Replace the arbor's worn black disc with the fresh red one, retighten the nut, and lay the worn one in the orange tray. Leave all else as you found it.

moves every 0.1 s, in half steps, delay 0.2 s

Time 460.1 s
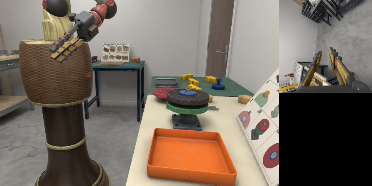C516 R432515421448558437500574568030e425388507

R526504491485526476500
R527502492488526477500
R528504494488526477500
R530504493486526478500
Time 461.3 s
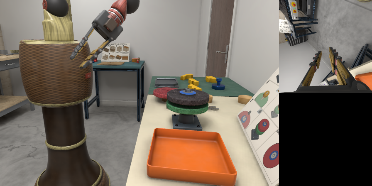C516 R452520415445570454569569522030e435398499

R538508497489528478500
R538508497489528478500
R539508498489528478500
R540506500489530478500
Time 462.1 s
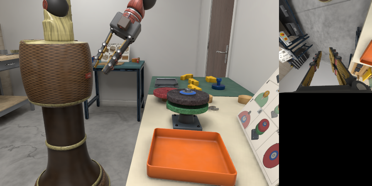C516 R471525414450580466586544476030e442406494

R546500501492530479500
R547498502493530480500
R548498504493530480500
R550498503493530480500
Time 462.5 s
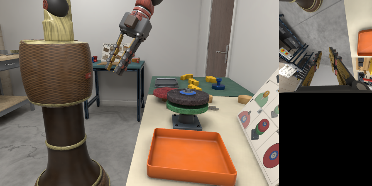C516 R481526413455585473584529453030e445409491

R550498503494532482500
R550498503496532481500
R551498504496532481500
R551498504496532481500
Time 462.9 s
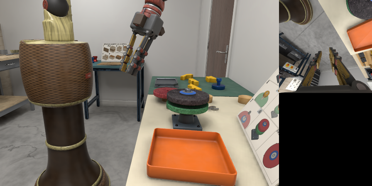C516 R492527414462590479573515433030e449412489

R554496505496532481500
R553498508496532481500
R555498506498532481500
R555500506498532481500
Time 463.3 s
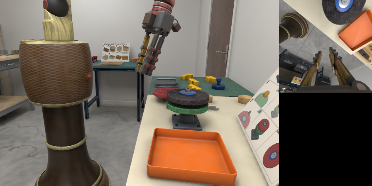C516 R504527414470594485555504417030e452416487

R555504506500534483500
R553506508501534482500
R556508508501532482500
R556510508501532482500
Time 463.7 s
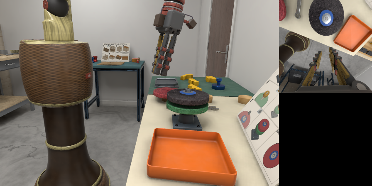C516 R517528415479597491532498405030e456421485

R557514510502532483500
R557514510502532483500
R554514509502532483500
R543510508504526485500
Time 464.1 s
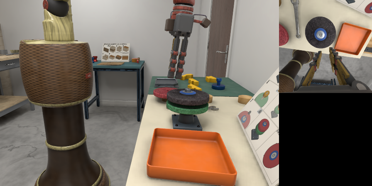C516 R530531417490599497507498400030e459427483

R530506507502518489500
R516502505500510493500
R506498505
hold
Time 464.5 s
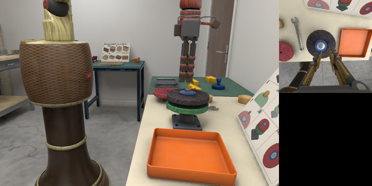C516 R539534418499600500490500401030e462432482

hold
hold
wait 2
R496494505
R495492506
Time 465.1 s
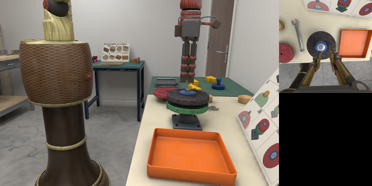C516 R540535418500600500489500401030e462432482

hold
hold
R498494504
hold
R499498506
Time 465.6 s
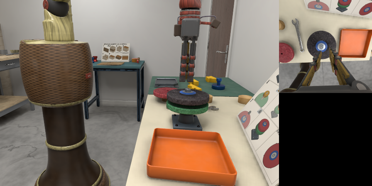C516 R539534418500600500489500401030e462432482

R504512515
R510524523
R511530524
R509528518
R504526512
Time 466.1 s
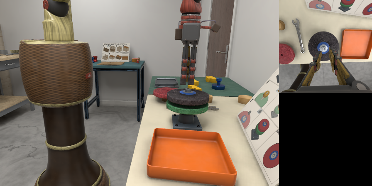C516 R541538421500600500489500401030e463433483

R499520506
R497510502
hold
hold
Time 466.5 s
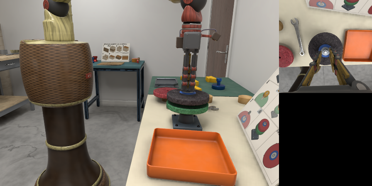C516 R542544423500600500489500401030e464437484

R498494504500500500470
Re503524498
R498496504
hold
hold
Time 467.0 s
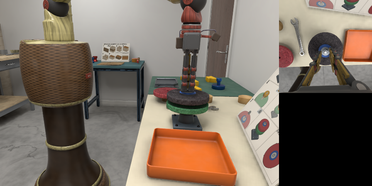C516 R542544423500600500489500401030e464437484

hold
hold
hold
hold
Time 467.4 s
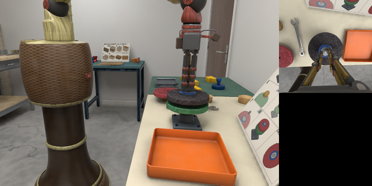C516 R542544423500600500489500401019e464437484

R498496504499490498500
R497496502500474497500
R498496501502446499500
R498496501500418500500
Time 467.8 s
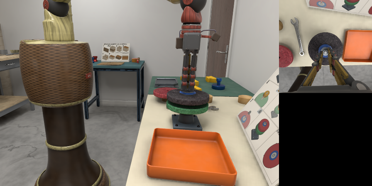C516 R542544423500600500492500400018e464437484

R498496501500402500500
R500496503500398500500
R500496503500400500500
R500496503502400499500
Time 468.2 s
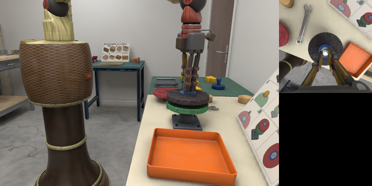C516 R542544422500600500545500411018e464437483

R500496503502398499500
R498496504502398499500
R499496506500400500500
R499496506500400500500
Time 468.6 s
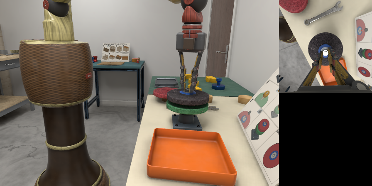C516 R543544422500600500595500468018e465437483

R499496506502398499500
R498496507502398499500
R498496507502398499500
R498496507502400499500
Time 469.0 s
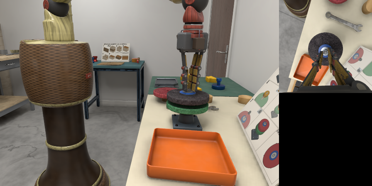C516 R544544422500600500586500551018e465437483

R496496508500400500500
R496496508500398500500
R495496506500398500500
R495496506500400500500
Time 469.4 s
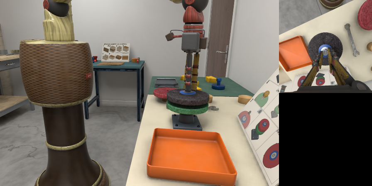C516 R544544422501600500526500597018e465436483

R495496506501400502500
R494496505501398502500
R494496505500398500500
R494496505500400500500
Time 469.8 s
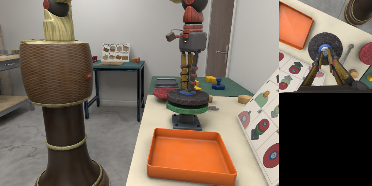C516 R544544423500600500451500587018e465435483

R492496503500400500500
R492496503500398500500
R492496503500398500500
R494496502500400500500
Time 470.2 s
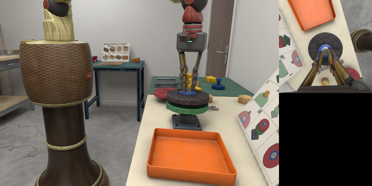C516 R544544424500600500407500538018e465434484

R494496502500400500500
R494496502502398499500
R496496501502426499500
R497496502500468500500
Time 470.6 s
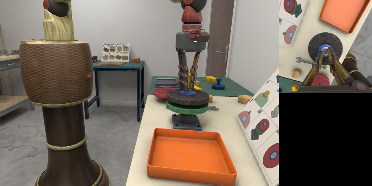C516 R543544424500600500407500462018e465434483

R497496502
hold
R497496502499500498510
hold
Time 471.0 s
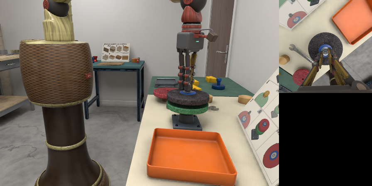C516 R543544423500600500425500434018e465434483

hold
hold
hold
hold
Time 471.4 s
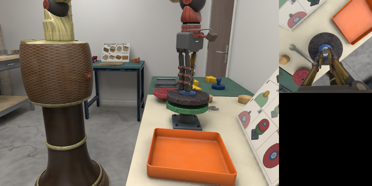C516 R542544423501600500425501434018e465433483

hold
R499494506500528500500
R501496504500572500500
R501496504498598501500
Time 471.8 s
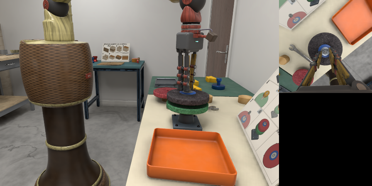C516 R542544423501600500425501434028e465433483

R500496503500604503500
R501494502500606500500
R501496502500606500500
R500496503500606500500
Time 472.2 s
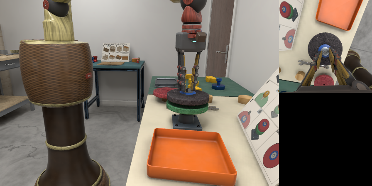C516 R543544424500600500400500493028e465433483

R500496503498604501500
R498496501498604501500
R498496501500606500500
R498496501500606500500
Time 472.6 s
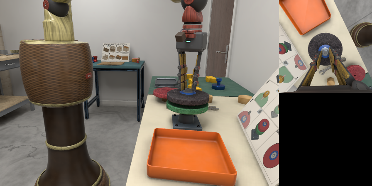C516 R543544423500600500426500567028e466434483

R497496502500606500500
R497496502500606500500
R496494501498606501500
R496494501498606501500
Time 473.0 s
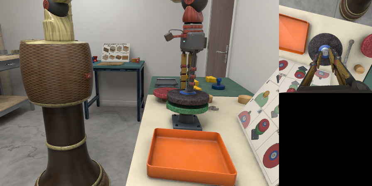C516 R544544423500600500497500600028e466434483

R497496502500604500500
R497496502500604500500
R497496502500606500500
R498496504500606500500
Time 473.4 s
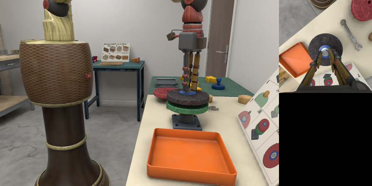C516 R543544423500600500570500572028e466433483

R496494505500606500500
R496494505500606500500
R498494504500606500500
R498496504500604500500
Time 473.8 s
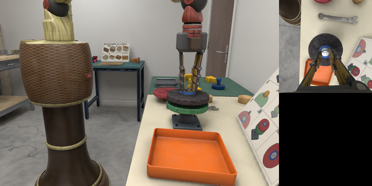C516 R543544423500600500600500499028e466433482

R498498504498604501500
R498496504498606501500
R498496504500606500500
R498494504500578500500
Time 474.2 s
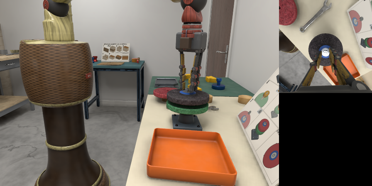C516 R543544423500600500569500427028e466432483

R497494502500534500500
hold
R498496504500500500500
hold
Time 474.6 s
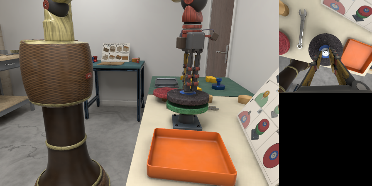C516 R543544423500600500520500402028e466432482

R498496504500500500481
hold
R497496502
hold
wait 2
